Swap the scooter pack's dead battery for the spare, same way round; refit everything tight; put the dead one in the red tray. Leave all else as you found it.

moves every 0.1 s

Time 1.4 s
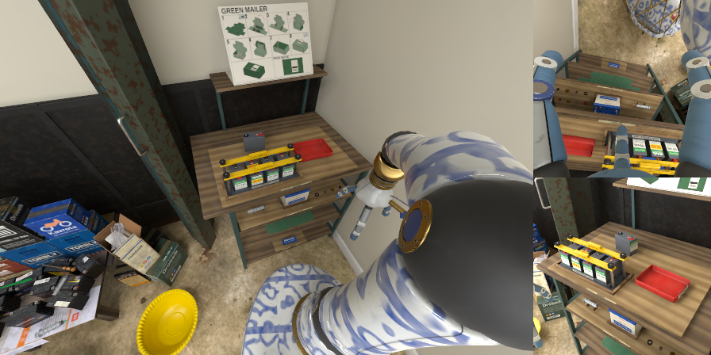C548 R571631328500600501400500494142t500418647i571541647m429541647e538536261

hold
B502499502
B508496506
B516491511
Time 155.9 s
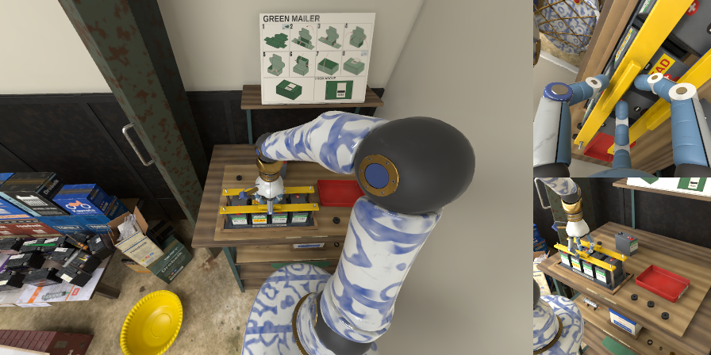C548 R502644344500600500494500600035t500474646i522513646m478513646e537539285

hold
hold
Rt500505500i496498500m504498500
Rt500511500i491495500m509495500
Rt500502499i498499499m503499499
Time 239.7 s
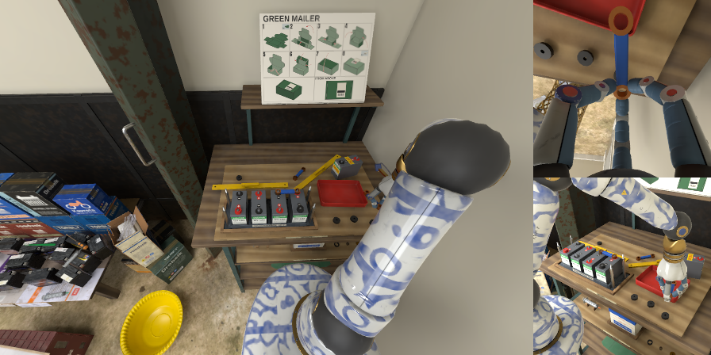C548 R601651350501600500598499482016t500484646i514508646m486508645e559545294

R439470497499472501500
R439471497499472501500m511494495
R439473497499472501500
R438477497499472501500
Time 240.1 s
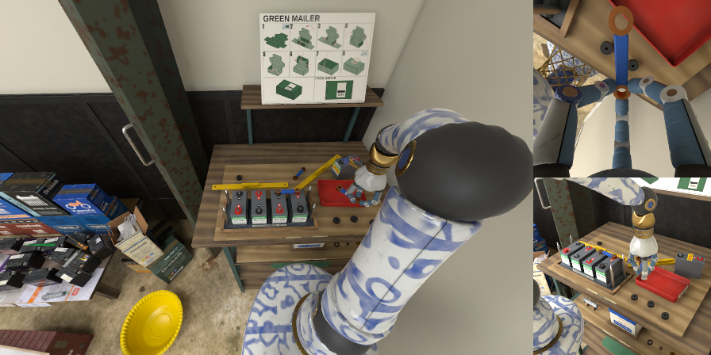C548 R576638348501600500598499522016t500484646i514508645m486508645e547539281

R436484498500472501500
R434492498500472501500
R434497497499472501500
R433499497499472501500
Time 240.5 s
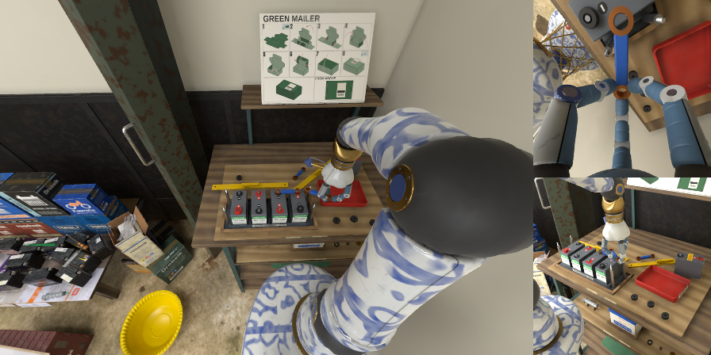C548 R549634347501600500581499559016t500484646i514508645m486508645e540537273

R433502497499472501500
R434507497500472501500
R439514498500476502500
R448519498500483502500
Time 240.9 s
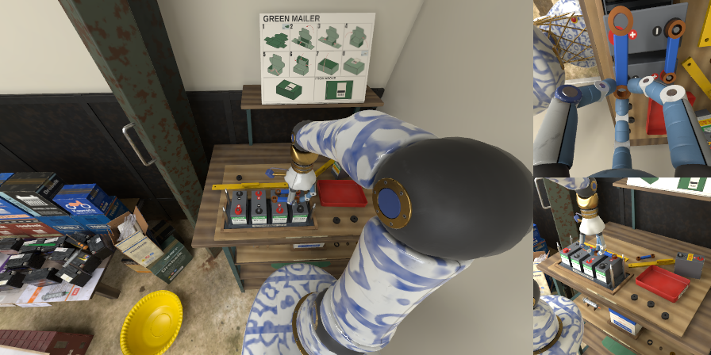C548 R522637345501600500553499585016t500484646i514508645m486508645e537537274

R463520498500491501500
R480517499500496501500
R492511500
R498505500
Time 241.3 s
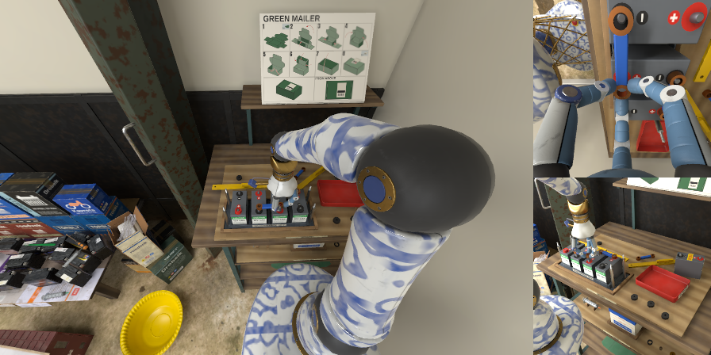C548 R512643344501600500545500589016t500484646i514508645m486508645e535538279

hold
hold
hold
R500501500500501502500
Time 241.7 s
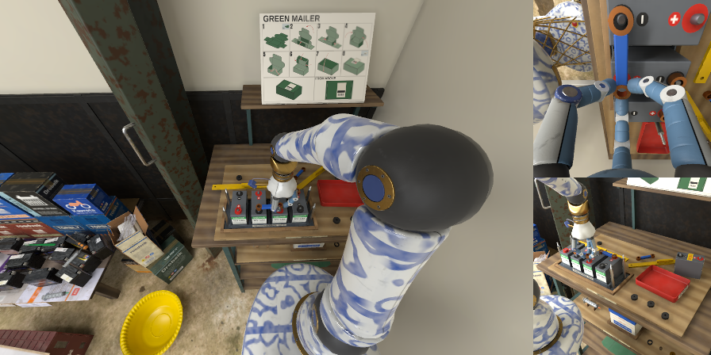C548 R511644344500600500546500589016t500484646i514508645m486508645e535538279

R500503500500501503500
R501505500500501503500
R500507500
R500508500
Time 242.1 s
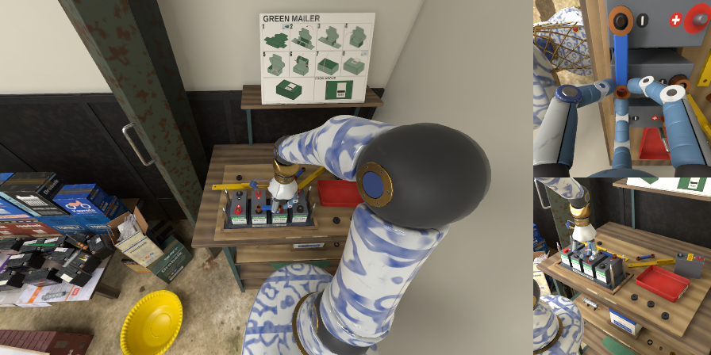C548 R511646344497600500547502588016t500484646i514508645m486508645e536538280

R500508500
R500506500
R500505500
R500503500
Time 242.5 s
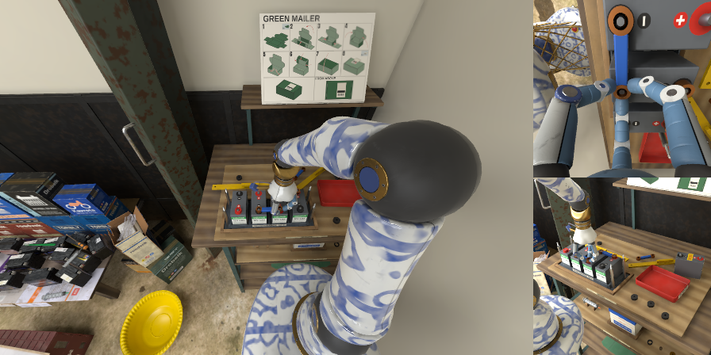C548 R511649344497600500547502588016t500484646i514508645m486508645e536538282

hold
hold
R500500500t500507497i491495496m508495497
Rt500502499i497498499m503498499
Rt500499500i501500500m499500500
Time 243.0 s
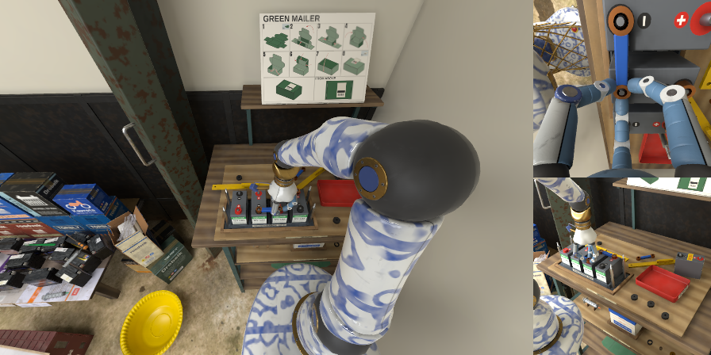C548 R511649344497600500547502588017t500484646i514508646m486508646e536539282

Rt500499500i501501500m499501500
Rt500498500i501501500m499501500
Ri502501499m498501499
Rt500496499i503502499m497502499
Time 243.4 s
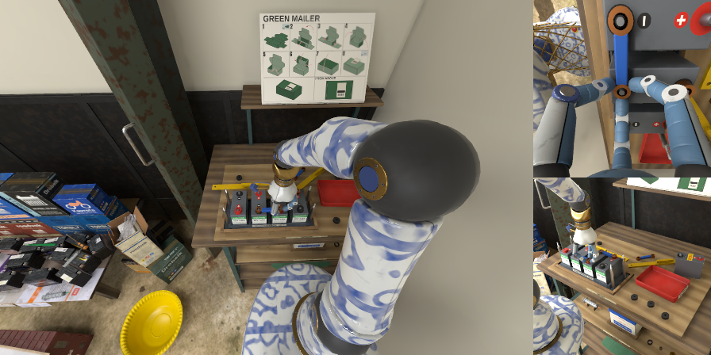C548 R511649344497600500547502588021t500481646i516509646m484509646e536539282

Rt500497500i503502500m497502500
Rt500497501i503502501m497502501
Rt500498501
Ri502501501m498501501
R500499500t500499500
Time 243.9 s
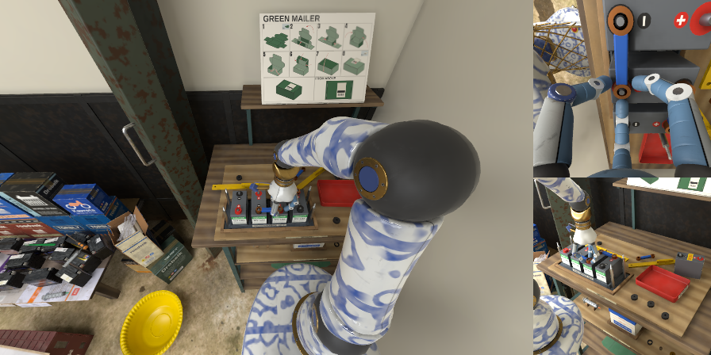C548 R511649344497600500547502588030t500477647i520511646m480511646e536539282

R500497500
R501492501
R502486504500499500500
R508481516500496500500
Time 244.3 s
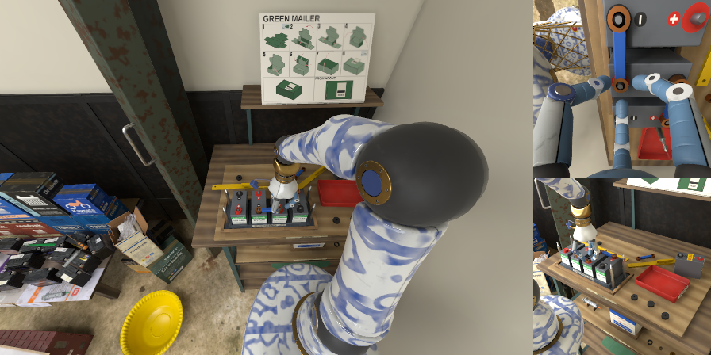C548 R512646345497600500546502589031t500476647i520511647m480512647e536538281

R514481531500492499500
R521488545499486499500e511509531
R525496554500482499500
R527500558500481500500
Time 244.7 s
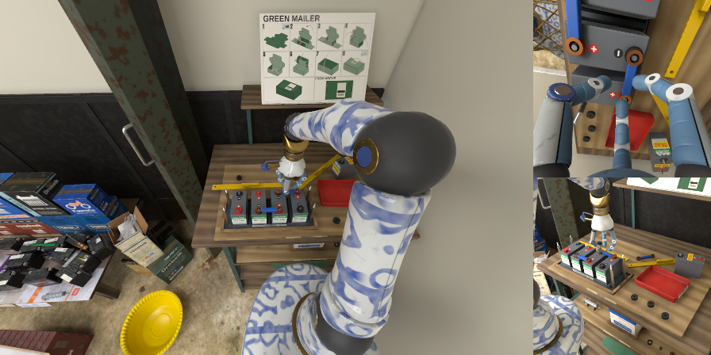C548 R521641365498600499526502597031t500476647i520511647m480512647e539542292

R527503557501480500500
R526510556501480499500
R525518555501480499500
R524525554501481499500
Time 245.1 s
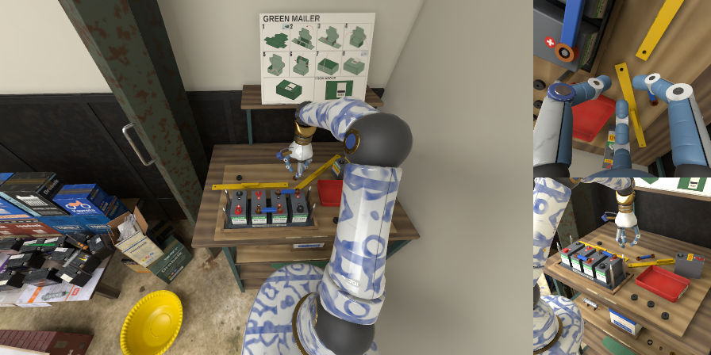C548 R530644385499600498501502600031t500476647i520511647m480512647e545553312

R524529552502480499500
R524530551502480499500
R523529551502481500500
R520528545502485500500
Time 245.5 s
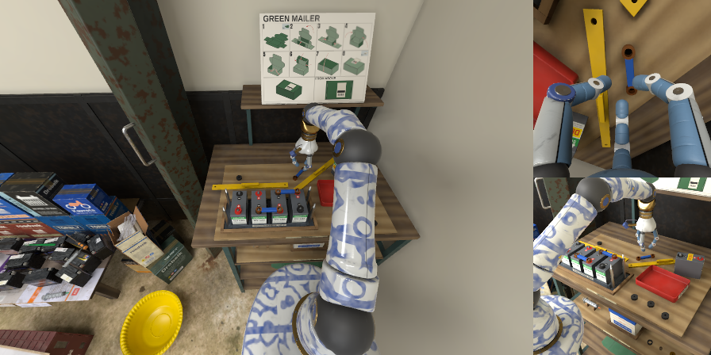C548 R541658409499600498471501596031t500476647i520511647m480512647e549573330

R515525536502489499500
R509520523
R503514511501498500500
R500507504
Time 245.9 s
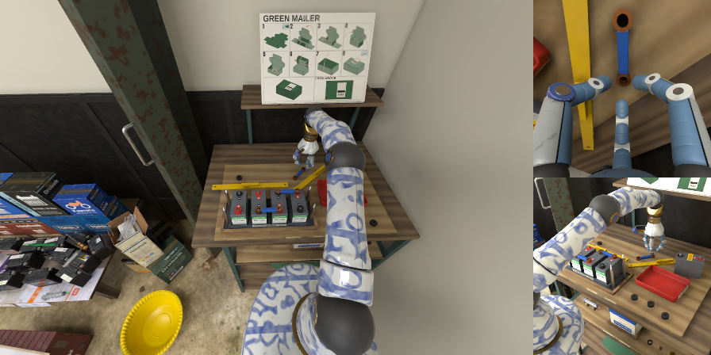C548 R545665417500600499464501593031t500476647i520511647m480512647e549588338

hold
hold
hold
R500506499500499500500
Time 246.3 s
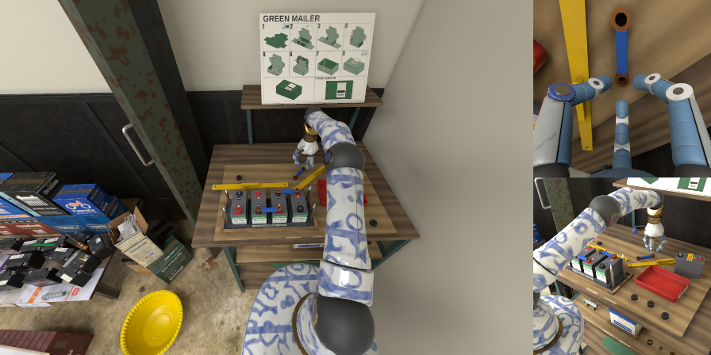C548 R544666418500600500464500593031t500476647i520511647m480512647e549588338

R499512499500498500500
R499514499
R499513499
R500509499
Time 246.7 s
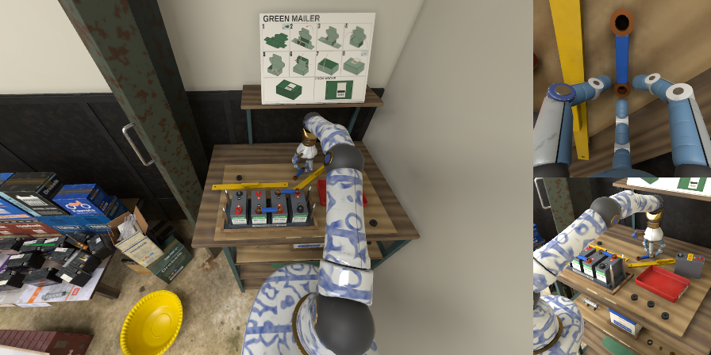C548 R544672418500600499462500593031t500476647i520511647m480512647e549589339

R500506500
hold
hold
Rt500503500i497499500m502499500
Rt500505500i495498500m504498500
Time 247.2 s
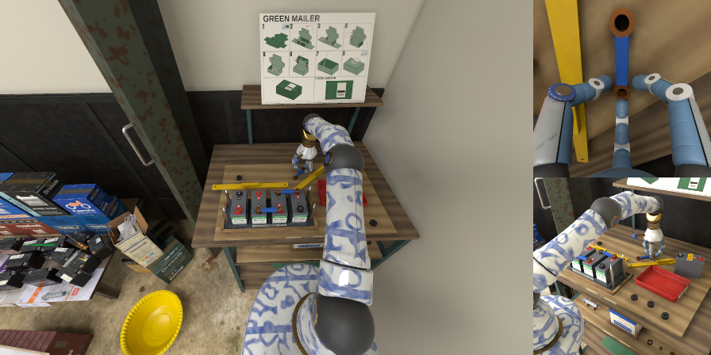C548 R544672418500600500463500593029t500478647i520511647m480511647e549590339

Rt500505500
Rt500505500i495497500m505497500
Rt500504500i495497500m505497500
Rt500503499i495497498m504498498
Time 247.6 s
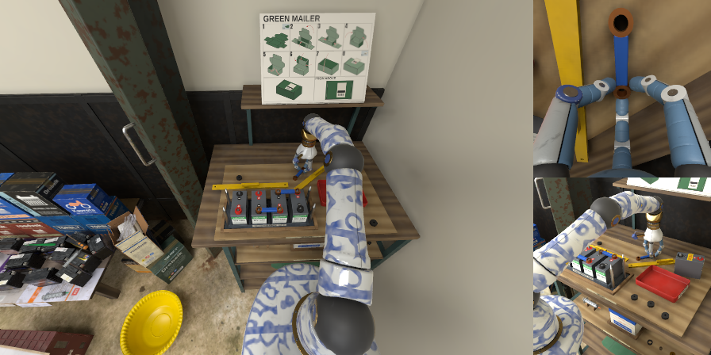C548 R544672418500600500462500593019t500483647i516509647m484510647e549590339

Rt500506497i491495495m508495495
Rt500510495i488493493m512492493
Rm512492493
hold
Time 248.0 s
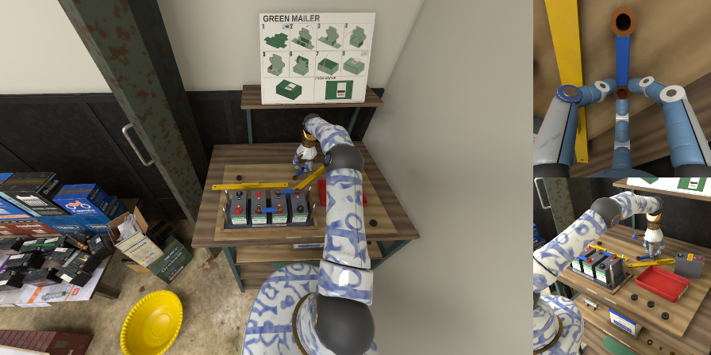C548 R544673418500600500462500593016t500484646i514508646m486509646e549590339

R500497500i490494494m511493494
R500490500
R497481497501501500500
R488470488501506500500
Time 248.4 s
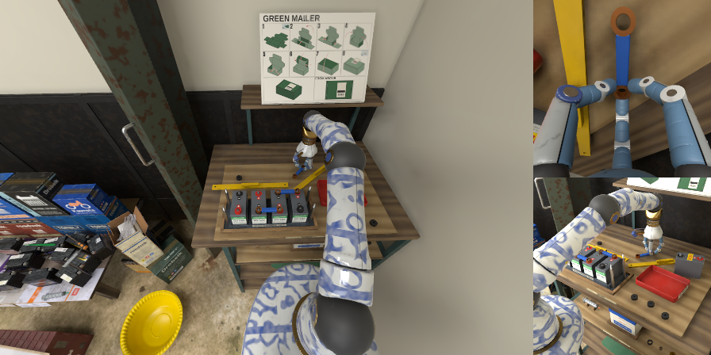C548 R543667417500600500464500593016t500484646i514508646m486509646e549587338

R477462476500512500500
R467461466499517500500t500509495m510492494e490452473
R460463459499521500500e486452468
R457465456499523500500e482455465
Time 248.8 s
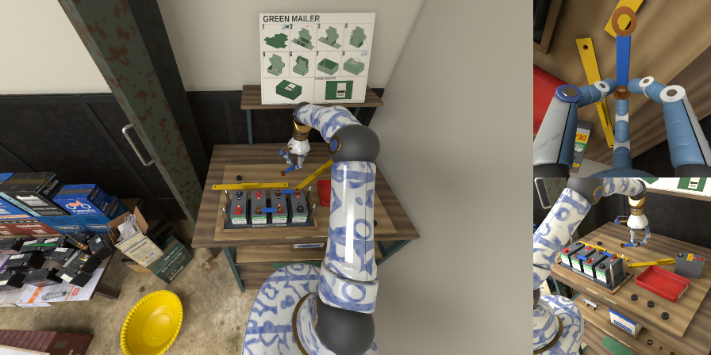C548 R529652402500600501489499599016t500484646i513508645m486508645e545568327

R456466456499523500500e480460464
R455470455499522500500e480465464
R454476453499522500500
R452485451499523500500
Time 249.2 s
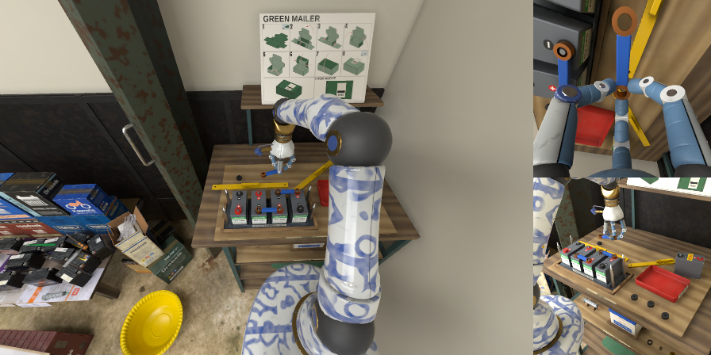C548 R511640383501600501521499598016t500484646i513508645m485508645e537552311

R451493451499523500500
R454500455499519500500i491494495
R461505461499514501500
R475510475499508501500
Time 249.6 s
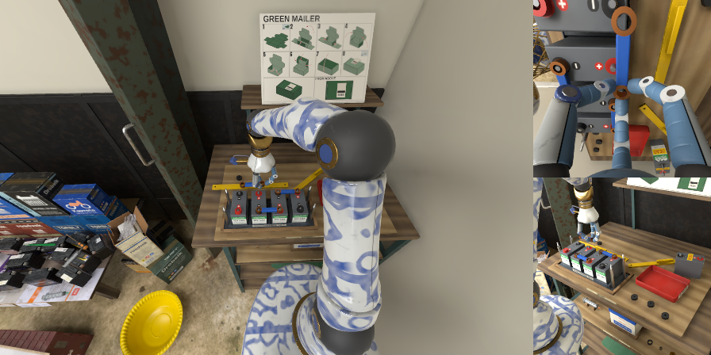C548 R493641365500600500545500589016t500484646i514508645m486508645e530546300

R489511488
R497508497
hold
hold
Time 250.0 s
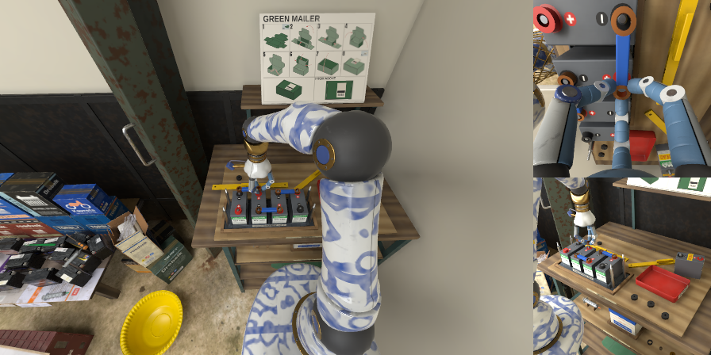C548 R492644363500600500546500589016t500484646i514508645m486508645e529546300

hold
R499501500500499502500
R499503500500499503500t500510495i492494495m509492494
R499505500500499503500
R500507500
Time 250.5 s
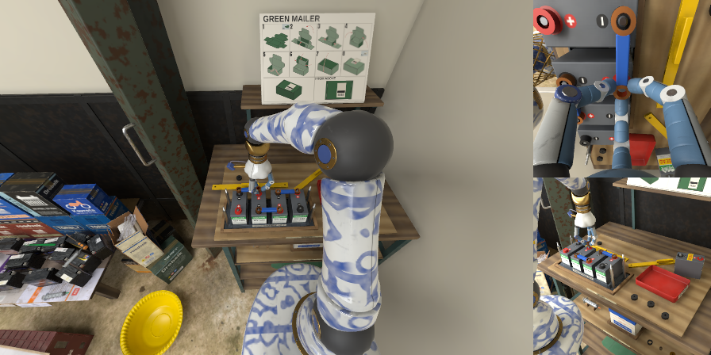C548 R491645363497600500545502589016t500484646i514508645m486507645e529546300

R500508500
R500508500
R500506499
R500505500
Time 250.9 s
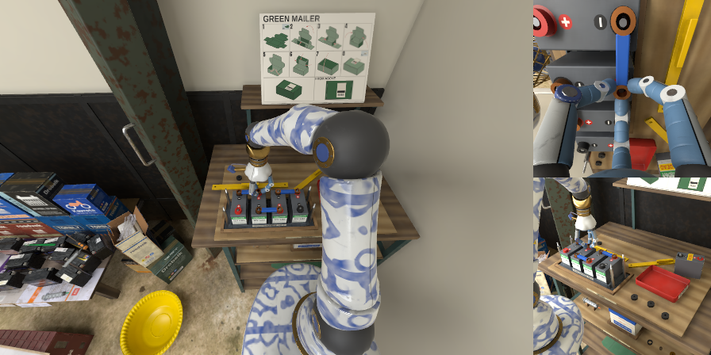C548 R491649363497600499544502590016t500484646i514508645m486507645e529547301

R500503500
hold
hold
hold
R500500500t500505498i496497498m505496498
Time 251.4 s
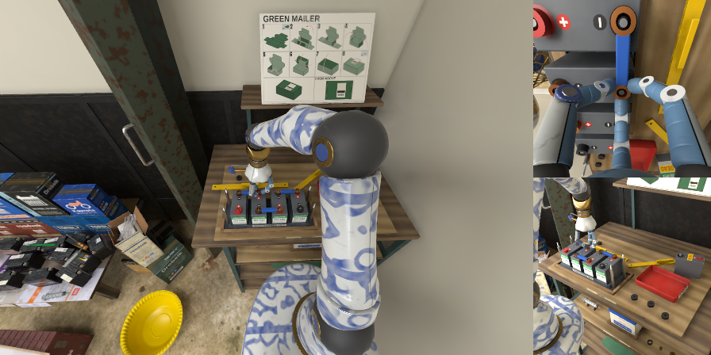C548 R491649363497600500544502590016t500484646i514508645m485507645e529547302

Rt500501500i499500500m501500500
Rt500499500i501500500m499500500
Rt500499500i501501500m499500500
Rt500498499i502501499m498500499
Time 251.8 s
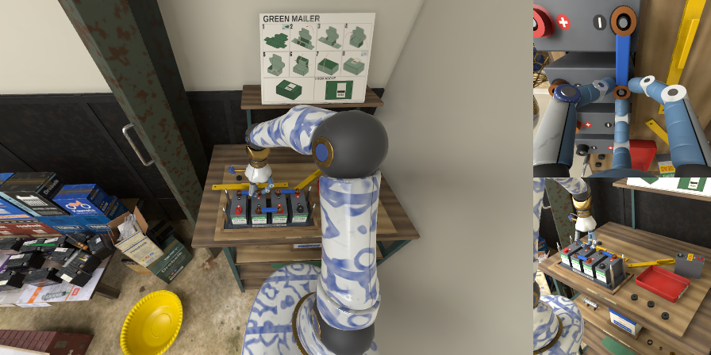C548 R491650363497600500544502590020t500482646i515509646m484508646e529547302

Rt500497499i502501499m498501499
Rt500494500i506503500m495504500
Rt500494501i506503501m495504501
Ri505503501
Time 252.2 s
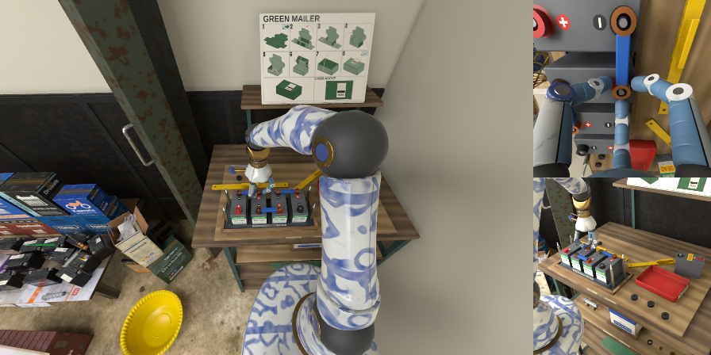C548 R491650363497600500544502590030t500476646i520511645m480511645e529547302

hold
Rt500499500i501501501m499501501
R500499500
R500494501
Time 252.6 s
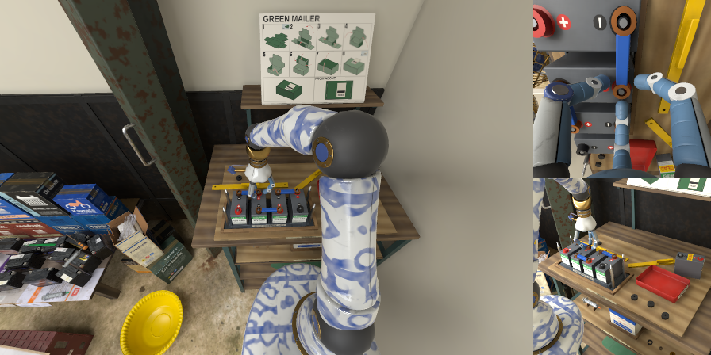C548 R491649363497600500544502590035t500475646i522513647m478513646e529547302

R500486502
R495481513500495499500
R487480531500486499500
R481495546500479499500
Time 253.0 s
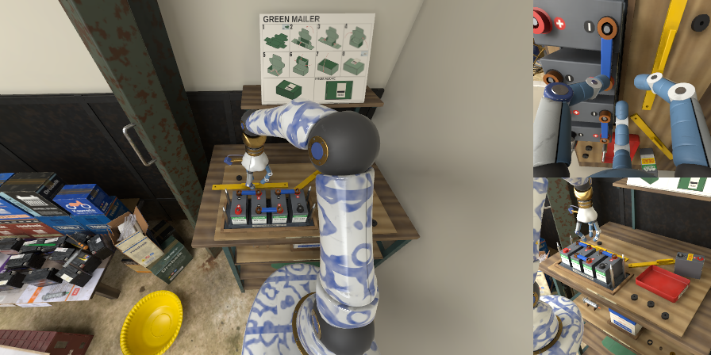C548 R488642372498600499532501595035t500474646i522513647m478513647e528549305

R480518551501475499500
R482536546501475499500
R485544537501477499500
R490540525501483499500
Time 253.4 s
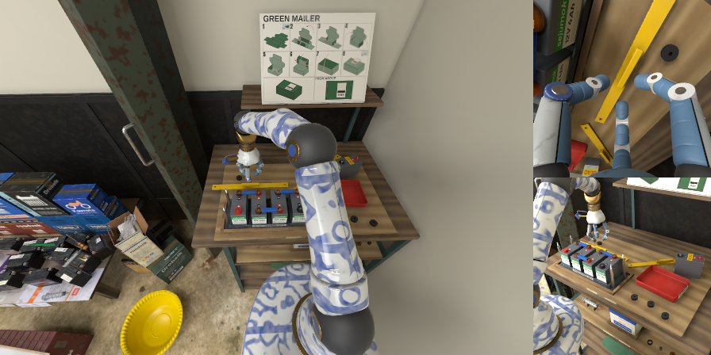C548 R481656389500600499499501600035t500474646i522513647m478513647e522565323

R494529514501491500500
R497516506
hold
R500502500501500500500
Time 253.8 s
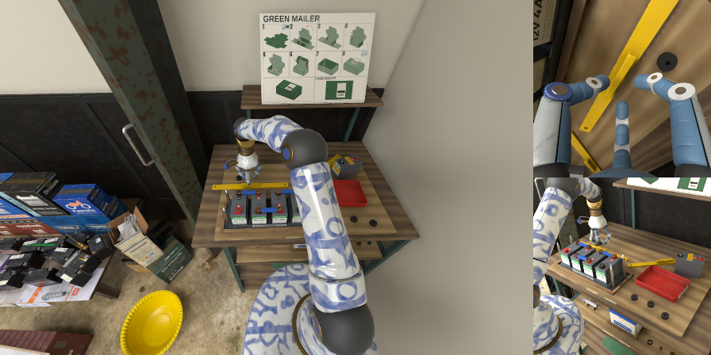C548 R479662391500600499495501600035t500474646i522513647m478513647e520571327

hold
hold
R502508499
R503516499
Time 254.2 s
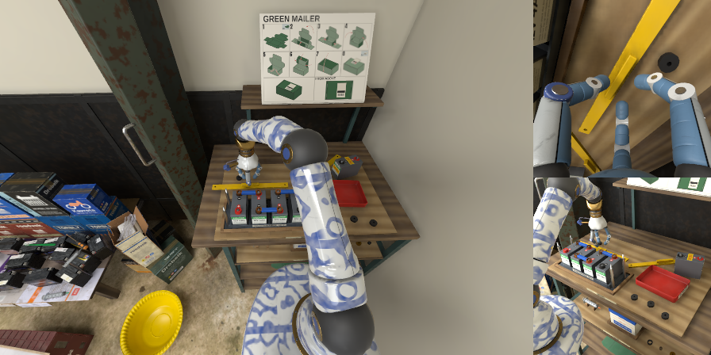C548 R480665391500600500495500600035t500474646i522513647m478513647e520571327

R502519499
R501517500
R500512500
R500507500e503504503
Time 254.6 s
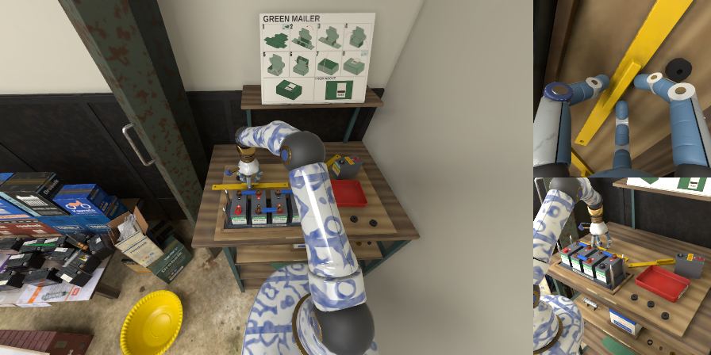C548 R480671391500600500495500600035t500474646i522512646m478513647e520573329

hold
R501502499
hold
Ri501501501
Rt500502501i499500501m502498500
Rt500508500i493497500m507496500
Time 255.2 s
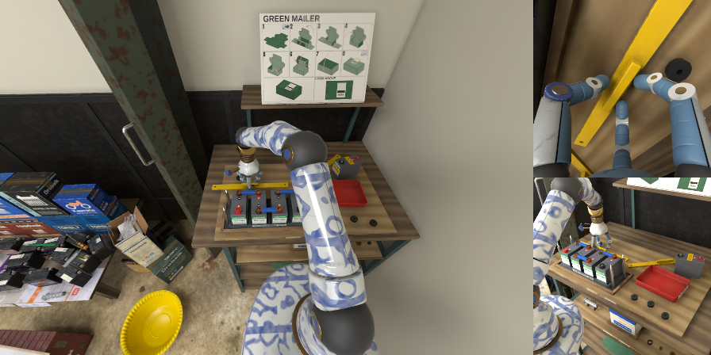C548 R480671391499600500495500600034t500475647i522512646m478513647e521573329

Rt500504500i497499500m503498499
Rt500505498i493496498m508495497
Rt500509496i488493495m513491493
Rt500513494i483490491m519488490
